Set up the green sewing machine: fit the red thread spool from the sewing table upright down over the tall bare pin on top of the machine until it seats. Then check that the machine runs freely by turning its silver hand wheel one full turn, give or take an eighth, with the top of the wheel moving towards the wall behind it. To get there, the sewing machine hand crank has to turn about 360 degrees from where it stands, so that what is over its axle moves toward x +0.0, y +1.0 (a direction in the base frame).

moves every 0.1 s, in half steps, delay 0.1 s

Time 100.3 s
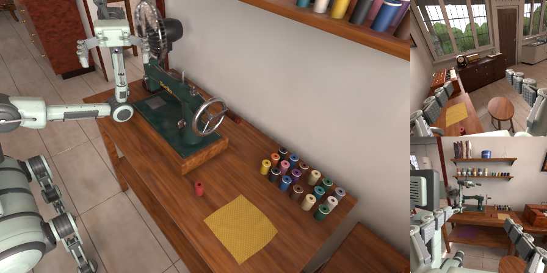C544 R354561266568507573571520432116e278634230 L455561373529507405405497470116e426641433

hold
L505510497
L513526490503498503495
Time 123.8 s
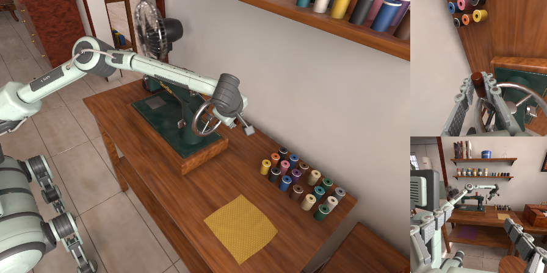C544 R354561266568507573571520432116e278634230 L531618395524579556437557448020e437569391

hold
hold
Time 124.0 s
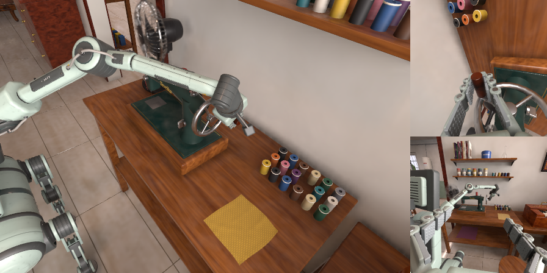C544 R354561266568507573571520432116e278634230 L531618395524579556437557447020e437569391

hold
hold
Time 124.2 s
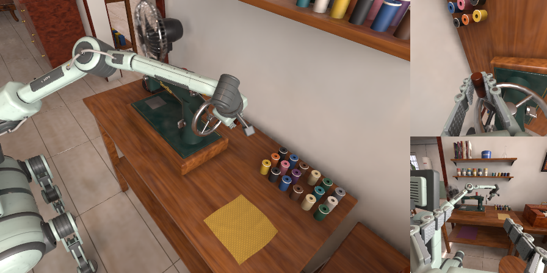C544 R354561266568507573571520432116e278634230 L531618395524579556437557447019e437569391

L502502501
hold
hold
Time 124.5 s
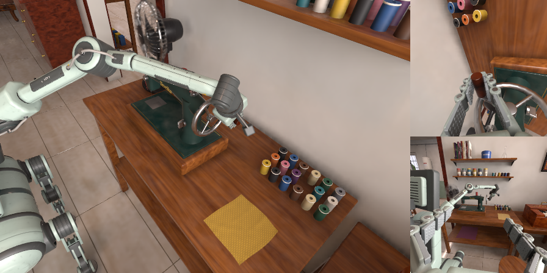C544 R354561266568507573571520432116e278634230 L531618395524579556437557447019e437569392

hold
L500500500500500500500
hold
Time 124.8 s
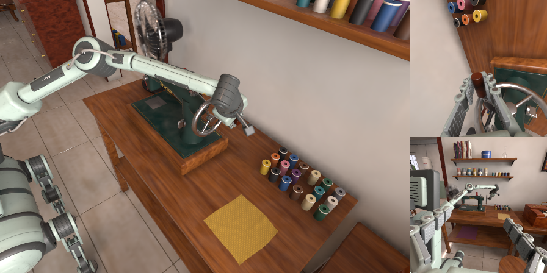C544 R354561266568507573571520432116e278634230 L531618395524579556437557447019e437569392

hold
hold
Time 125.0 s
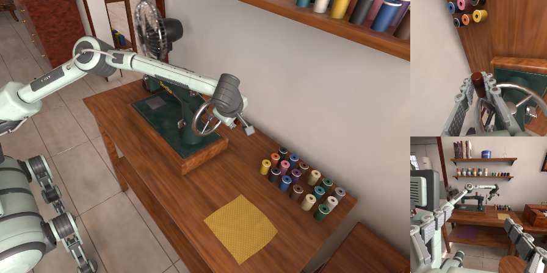C544 R354561266568507573571520432116e278634230 L531618395524579556437557447019e437569392

L500502500500500500521
hold
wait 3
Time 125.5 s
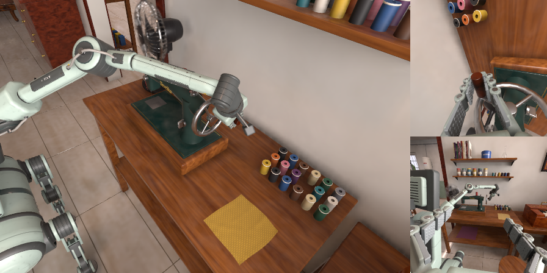C544 R354561266568507573571520432116e278634230 L531618395524579556437557447020e437569392

hold
hold
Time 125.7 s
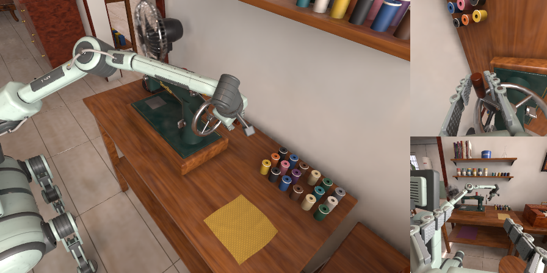C544 R354561266568507573571520432116e278634230 L531618395524579556437557447040e437569392

hold
L500496497500500500504
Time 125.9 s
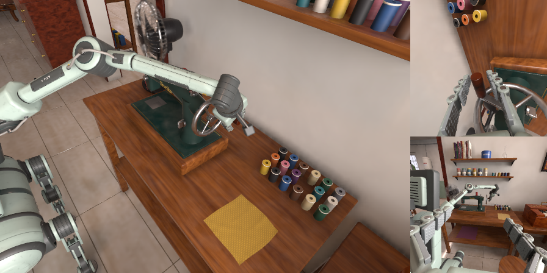C544 R354561266568507573571520432116e278634230 L531618395524579556437557447042e437569392

L497488492502502501500
L494474482502502501513
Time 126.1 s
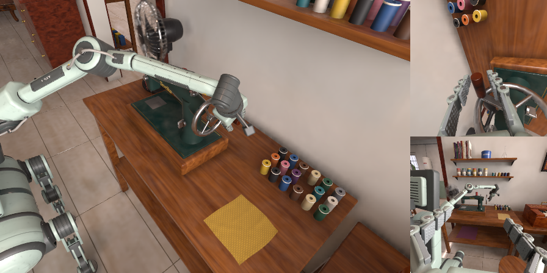C544 R354561266568507573571520432116e278634230 L531618394524579556437557447042e437569391

L487456466
L483442449500500500521
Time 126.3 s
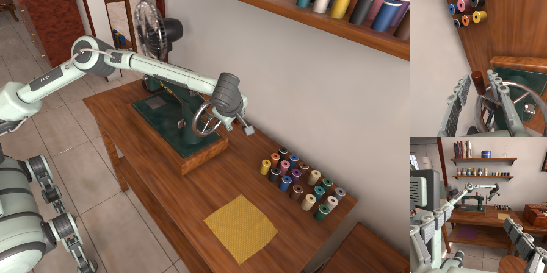C544 R354561266568507573571520432116e278634230 L530615393524579556436557448044e436568390

L482434438
L482436429500500500514
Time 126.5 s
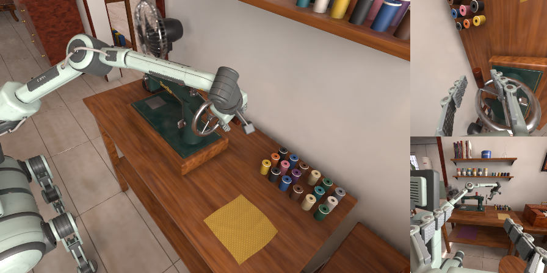C544 R354561266568507573571520432116e278634230 L528609387524579556436557448064e435565386

L484440423
L486446427500500500516
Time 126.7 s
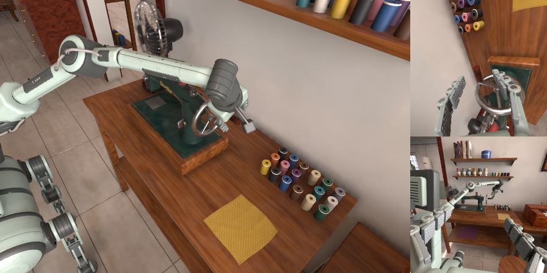C544 R354561266568507573571520432116e278634230 L526602379524579556436557448071e434564380

L492466451
L495484478e507514477
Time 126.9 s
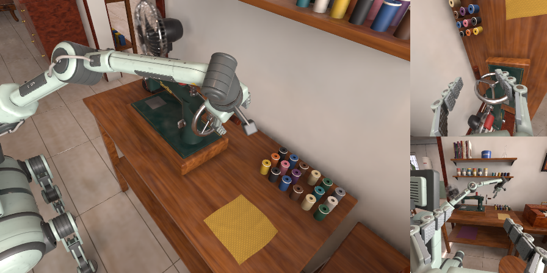C544 R354561266568507573571520432116e278634230 L524595371524579556436557448083e434565372

L498492490e508512491
L499492489e505512488
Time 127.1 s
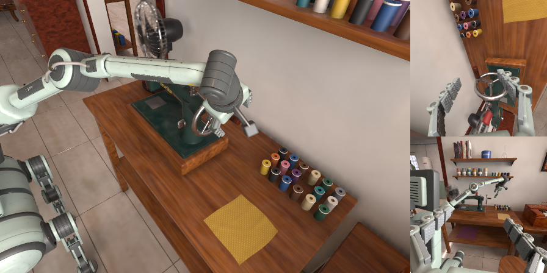C544 R354561266568507573571520432116e278634230 L524593368524579556436557448087e434566369

L497490485e506514484
L498492487e506516487
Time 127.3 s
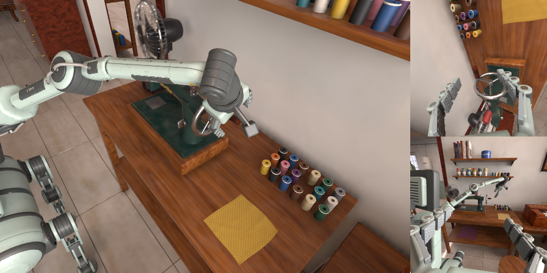C544 R354561266568507573571520432116e278634230 L524592367524579556436557448087e435567367

L499490486e504520483
L500486482501502498500e507520480
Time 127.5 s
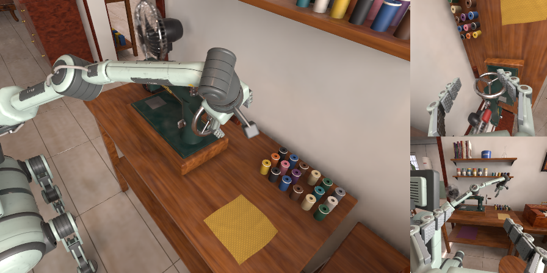C544 R354561266568507573571520432116e278634230 L523591365524579556436557448087e435569366

L497488485e507522480
L497496495502498501503e504524483
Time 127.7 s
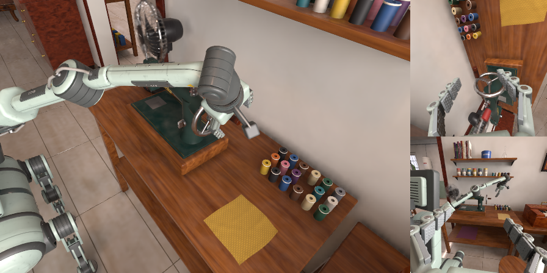C544 R354561266568507573571520432116e278634230 L523590363525579556436557448087e436571364

L497500495e502520486
L495498493500500500500e508516491
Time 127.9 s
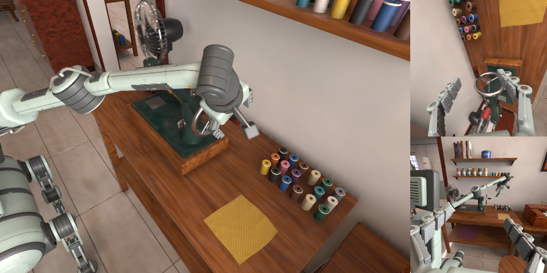C544 R354561266568507573571520432116e278634230 L523589362525579556436557448087e437574361

L495494490501502498500e506518492
L499494492e502516494
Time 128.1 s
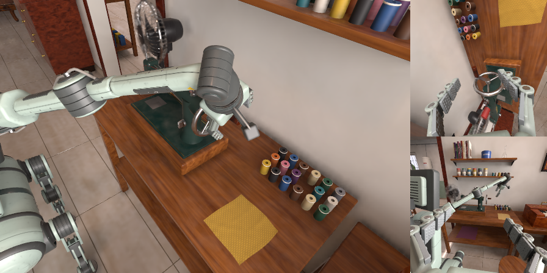C544 R354561266568507573571520432116e278634230 L522589362525579556436557448090e437576361

L500494494500500497500e505514494
hold
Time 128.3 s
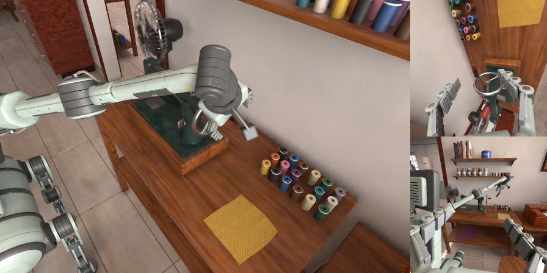C544 R354561266568507573571520432116e278634230 L522588361525579556436557449090e438577360

hold
hold
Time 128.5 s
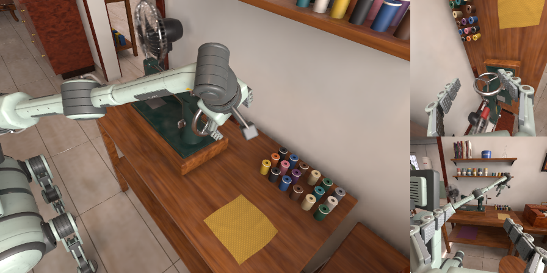C544 R354561266568507573571520432116e278634230 L522588360526579555437557448090e438578360

hold
hold
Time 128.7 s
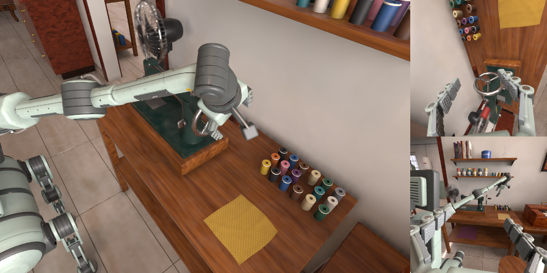C544 R354561266568507573571520432116e278634230 L522588360526579556437557448090e438578360

hold
hold
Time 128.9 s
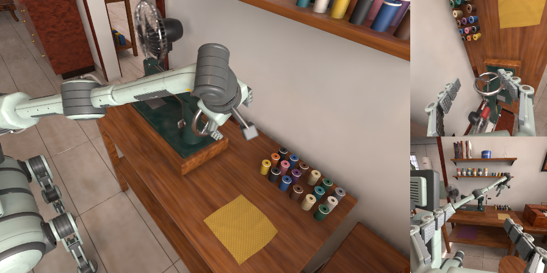C544 R354561266568507573571520432116e278634230 L522588360526579556437558448090e438578360

hold
hold
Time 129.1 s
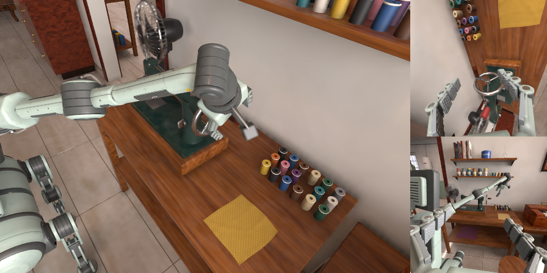C544 R354561266568507573571520432116e278634230 L522588360526579556437558448090e438578360

hold
hold
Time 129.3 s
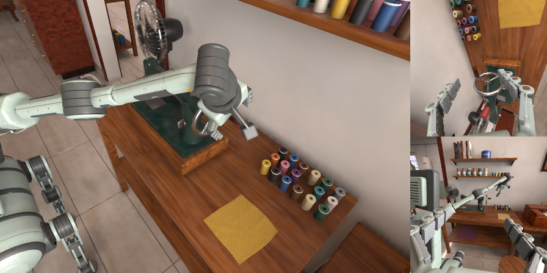C544 R354561266568507573571520432116e278634230 L522588360526579556437558448090e438578360

done
